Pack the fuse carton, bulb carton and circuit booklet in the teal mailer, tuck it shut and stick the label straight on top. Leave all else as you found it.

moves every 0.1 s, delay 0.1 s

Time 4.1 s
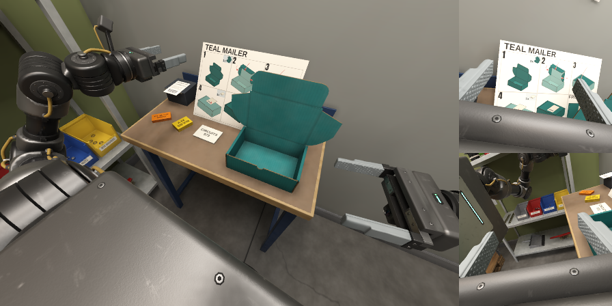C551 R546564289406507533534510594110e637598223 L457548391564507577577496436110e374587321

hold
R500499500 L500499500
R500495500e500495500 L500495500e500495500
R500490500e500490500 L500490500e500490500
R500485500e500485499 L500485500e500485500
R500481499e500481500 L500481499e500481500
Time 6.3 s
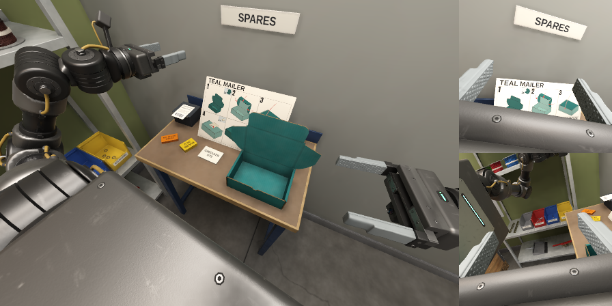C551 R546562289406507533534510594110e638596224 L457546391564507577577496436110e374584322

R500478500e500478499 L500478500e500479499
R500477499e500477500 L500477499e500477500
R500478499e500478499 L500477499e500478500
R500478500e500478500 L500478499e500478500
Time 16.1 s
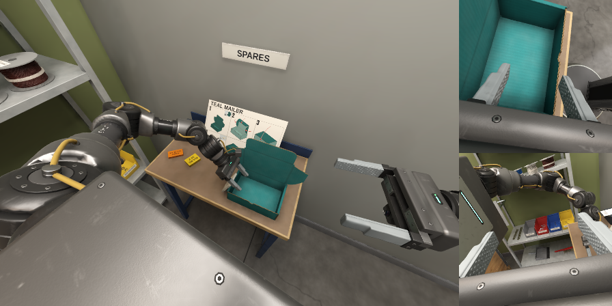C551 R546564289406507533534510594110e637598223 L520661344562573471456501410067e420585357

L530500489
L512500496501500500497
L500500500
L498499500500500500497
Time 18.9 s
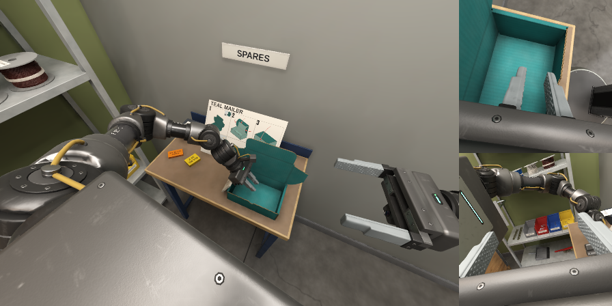C551 R546564289406507533534510594110e637598223 L527661342561574473457502410026e427587358

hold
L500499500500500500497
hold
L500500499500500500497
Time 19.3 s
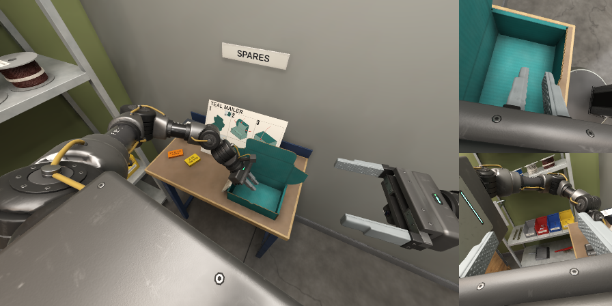C551 R546564289406507533534510594110e637598223 L527661342561574473457502410020e427587358

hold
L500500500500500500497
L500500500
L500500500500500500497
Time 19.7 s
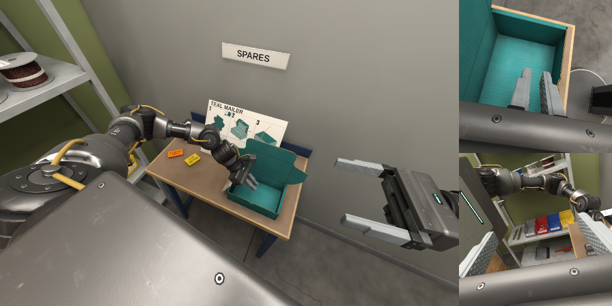C551 R546564289406507533534510594110e637598223 L527661342561574473457502410014e427587358

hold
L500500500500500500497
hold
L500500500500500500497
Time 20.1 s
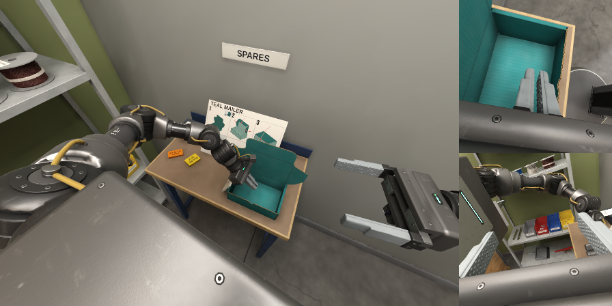C551 R546564289406507533534510594110e637598223 L527661342561574473457502410006e427587358

L497497500500501498494
L490492502500502496500
L480490507499502492516
L469493515497502487500
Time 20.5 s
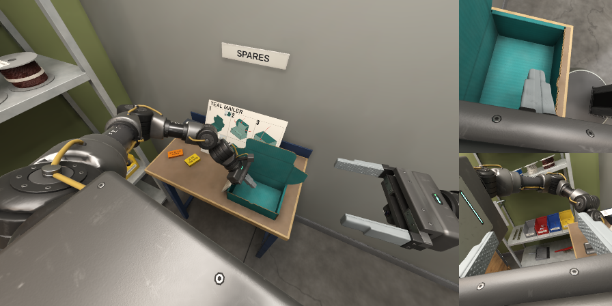C551 R546564289406507533534510594110e637598223 L524659342564571471456504411000e421586357

L461498524495501484540
L460501531494499483533
L460504534492498483540
L460507532491498484532
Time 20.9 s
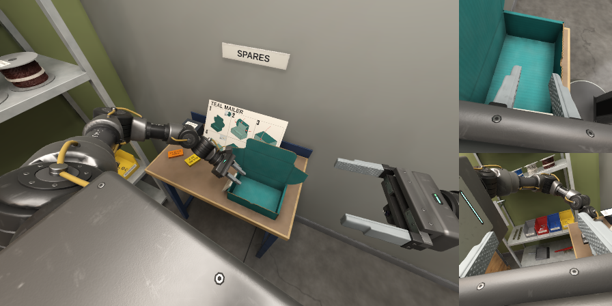C551 R546564289406507533534510594110e638598223 L510659353578554467457506410054e408586352

L459511528490499484540
L457515521490500486531
L459521514490501487518
L467528507491502488500
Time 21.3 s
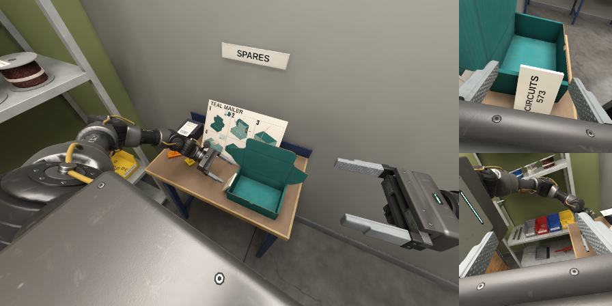C551 R546564289406507533534510594110e637598223 L494664362586533462458503409100e405591348

L480531500492502490500
L497526494495502493500
L507517493497501496500
L508508495
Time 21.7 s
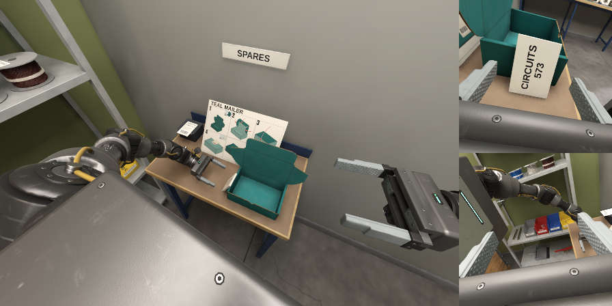C551 R546564289406507533534510594110e637598223 L490674361588521457456500410100e413602345

hold
hold
hold
L507503497
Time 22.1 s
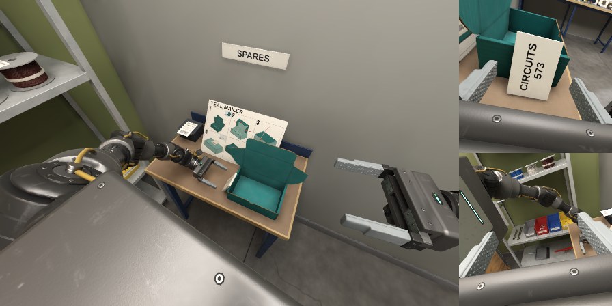C551 R546564289406507533534510594110e637598223 L490675361588521457456500410100e414602345

L515507494
L519508491
L517507492500501500500
L515505493
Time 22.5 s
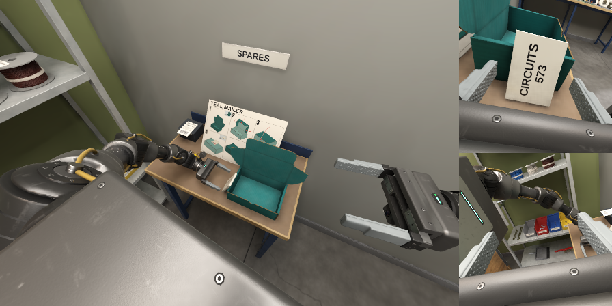C551 R546564289406507533534510594110e637598223 L496677358588521457456500410100e418605345

L512504494
L508503496
hold
hold
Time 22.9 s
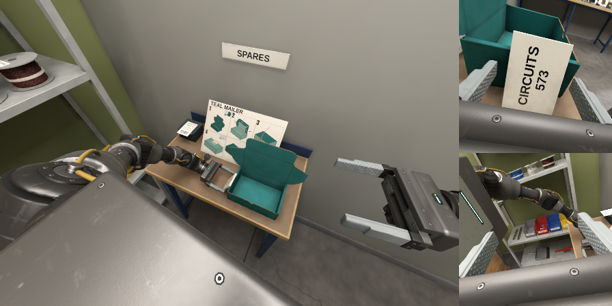C551 R546564289406507533534510594110e637598223 L500678356588520456455500411100e420606344

L500499500500499500497
hold
hold
L500500500500500500497
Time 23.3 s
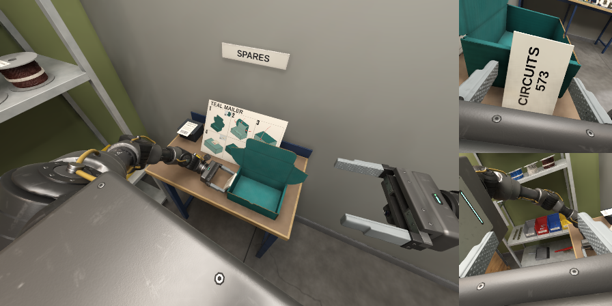C551 R546564289406507533534510594110e637598223 L500678357588520457456500410097e419606344

hold
L500500500500501500497
hold
L500500500500500500497
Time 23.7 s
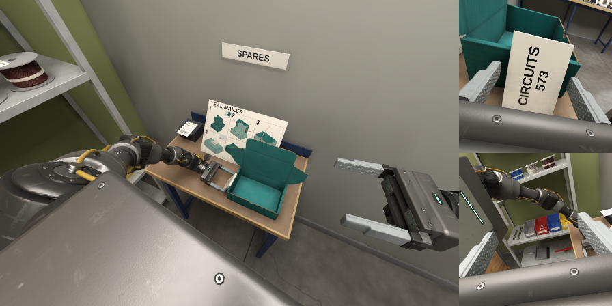C551 R546564289406507533534510594110e637598223 L500678357588520456455500410092e420606345

hold
L500500500500500500497
hold
L500500500500500500497
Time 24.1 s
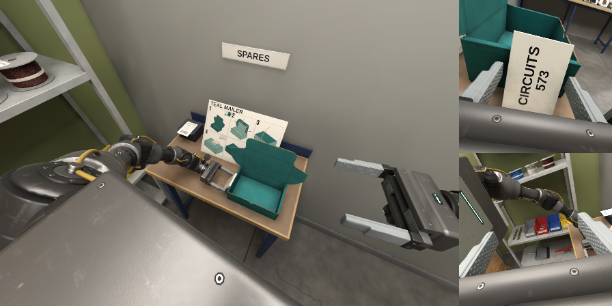C551 R546564289406507533534510594110e637598223 L500678357588520456456500410086e420606345

hold
L499500500500500500497
hold
L500499500500500500497
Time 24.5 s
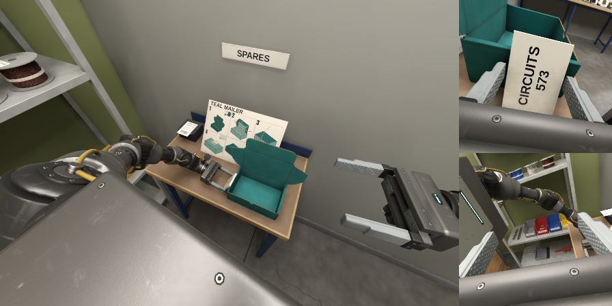C551 R546564289406507533534510594110e637598223 L499678357588520456456500410080e420606344

hold
L500500500500500500497
hold
L500500500500500500497
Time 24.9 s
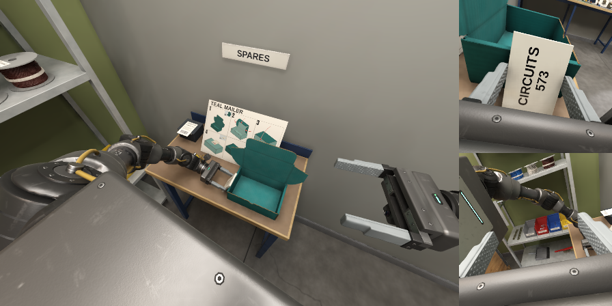C551 R546564289406507533534510594110e637598223 L499678357588520457456500410074e420606345

hold
hold
hold
hold
L500488499
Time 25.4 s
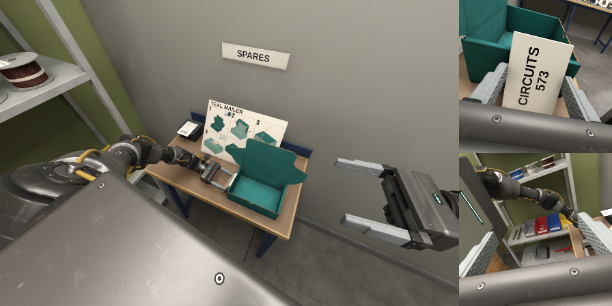C551 R546564289406507533534510594110e637598223 L499678357588520457456500410074e420606344

L500476500500500501500
L500465500502500506500
L499464499504499512500
L498472498505499517500
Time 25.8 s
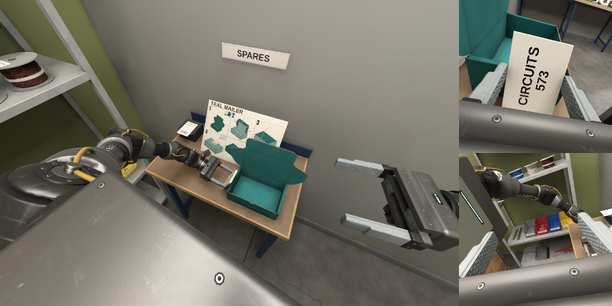C551 R546564289406507533533510594110e637598223 L500668357586528458456499410074e410596347

L498484498505498519500
L499493498504498520500
L501496498504497520500
L504495497503496521500
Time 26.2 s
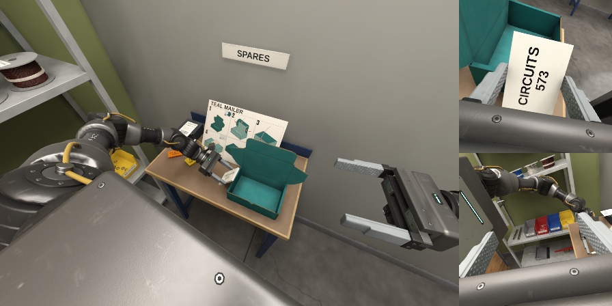C551 R546564289406507533534510594110e637598223 L499663356577551463460493409074e405586350

L509491495503494520500
L517486492502492520500
L525485490503491519500
L535487488505491518500
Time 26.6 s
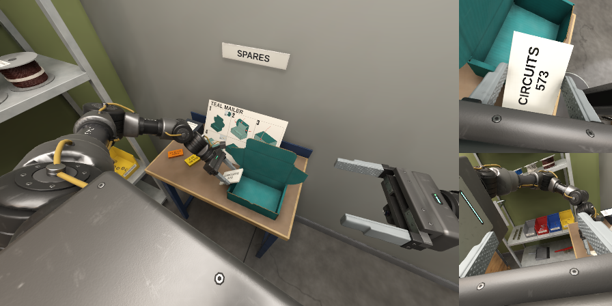C551 R546564289406507533534510594110e637598223 L505659353564571471472487405074e408580354

L539493487507491518500
L539496487508491518500
L534497489508491518500
L527497491508490517500
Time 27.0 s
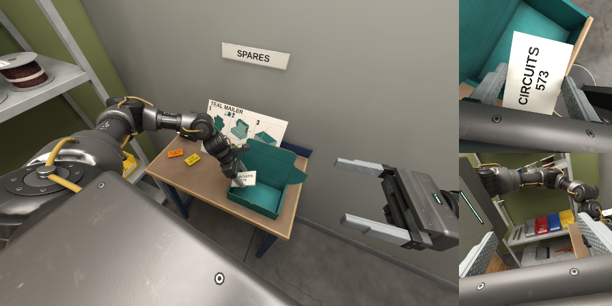C551 R546564289406507533534510594110e637598223 L519657348548587486486491401074e426580361

L521498493507489517500
L516504495506489517500
L512510496504489516500
L507517497503491513500
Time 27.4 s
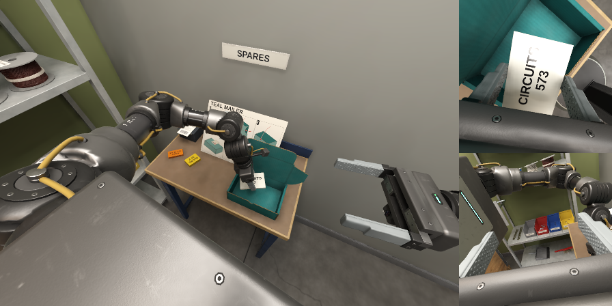C551 R546564289406507533534510594110e637598223 L526658346529596498502498400074e448578364

L503519499502494509500
L500515499501497505500
hold
hold
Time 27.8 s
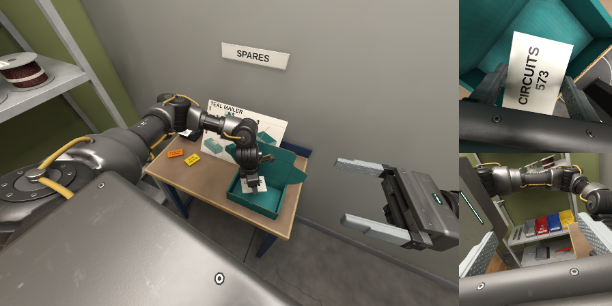C551 R546564289406507533534510594110e637598223 L526664346521598502507500400074e456580362

L500500500
hold
L501506501
L501516504500499500500
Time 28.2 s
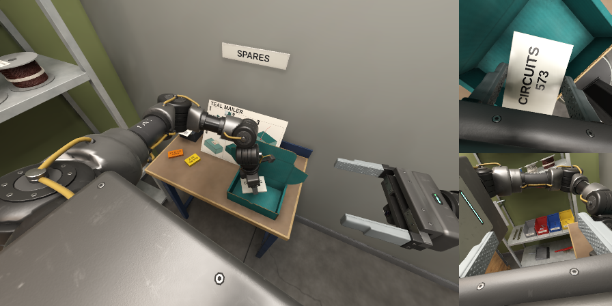C551 R546564289406507533534510594110e637598223 L527664346521598502507500400074e456581362

L501531506
L502543507
L502546506
L502540505
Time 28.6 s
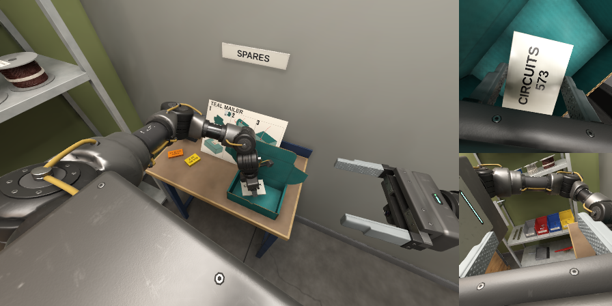C551 R546564289406507533534510594110e637598223 L528678348521598501508500400074e457589359

L501532502
L500526501
L500518500501499500513
L500509500
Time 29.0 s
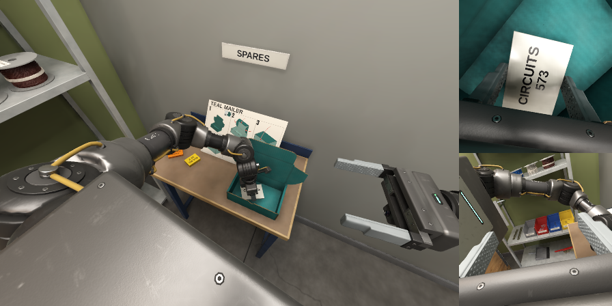C551 R546564289406507533534510594110e637598223 L528689349521598502509500400075e458594356

hold
hold
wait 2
L499487499
L499473499
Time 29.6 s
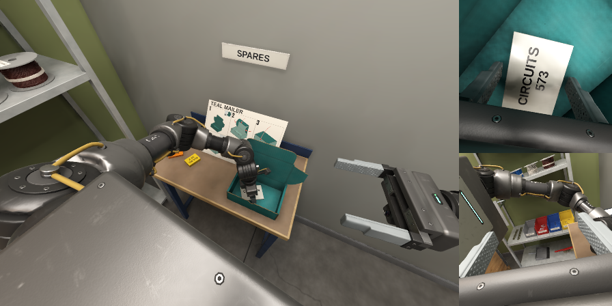C551 R546564289406507533534510594110e637598223 L528690349520598502509501400087e458594356

L498456499500500499500
L493449498500500497500
L479451499502499493500
L462462501503498489500e435481508
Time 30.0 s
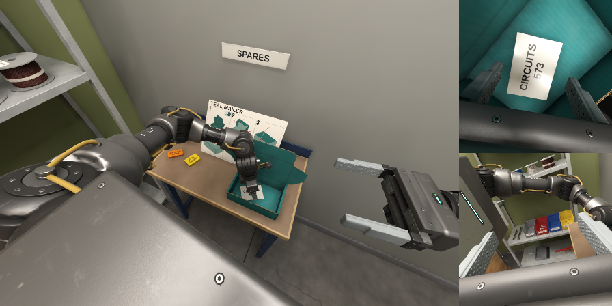C551 R546564289406507533533510594110e637598223 L526673348523597503509501400087e451586361

L448474503504496487500e416487499
L442483506504494487497e411491489
L440490511503492489500e411492480
L440494516503490490500e416489474
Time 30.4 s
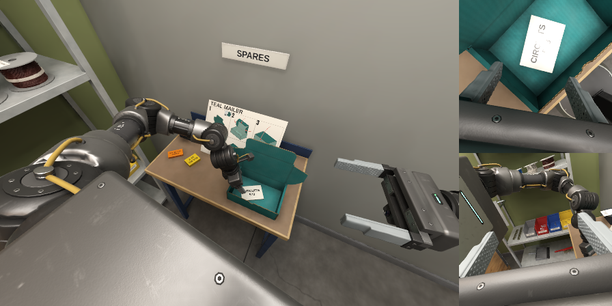C551 R546564289406507533533510594110e637598223 L508664350538592510515504401087e420582358

L442497523504487492500
L444500528504484494500
L448502535504482496500
L451505541503481497500
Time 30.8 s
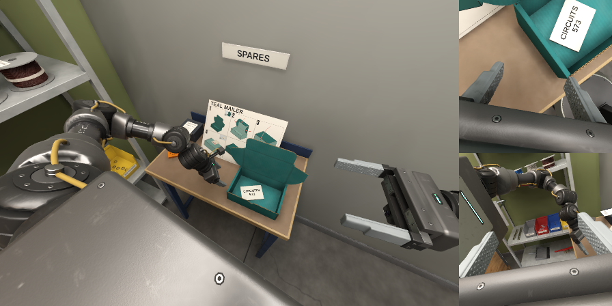C551 R546564289406507533533510594110e637598223 L486663359544587521533506406084e394576348

L458509547502480498497
L465513551502480497500
L473517555502482494500
L476519554502486492500
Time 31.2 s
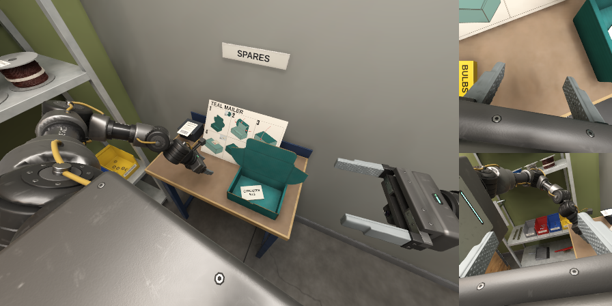C551 R546564289406507533534510594110e637598223 L470666377540585535556507418081e388575343

L467515544503490491500
L455511533504493490500
L450513522504495491500
L454519517504497492500
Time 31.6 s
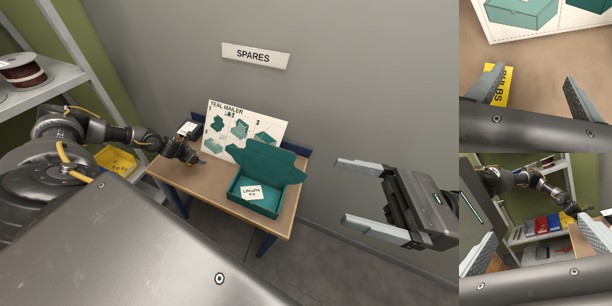C551 R546564289406507533534510594110e637598223 L456672393545578543567502426081e383575339

L472524512503498494500e502512497
L489525509
L501516506501499498500
L501507503
